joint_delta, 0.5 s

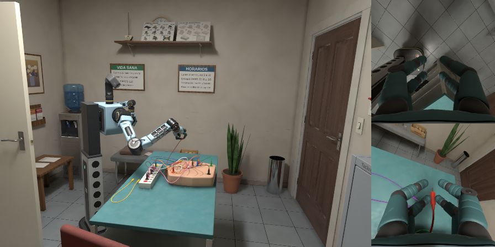R joints -10 48 34 113 83 -73 28, 488 -405 229, 70 40 -59, 69 -59 42, 18, tips 19 -16 131, 19 17 131, -19 11 131, -19 -11 131. L joints 60 78 -52 128 87 -104 -133, 372 318 207, 0 10 -100, 100 -1 0, 24, tips 19 20 131, 19 -20 131, -19 -20 131, -19 21 132. Torso joints 726. Base. Camera -598 -1904 693, 59 79 -19, 80 -59 2

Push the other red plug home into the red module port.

R403508813541557254251499i500500500m500486493r500515493 L500499500499499500500499i500500500m500500500r500500500 B500500500
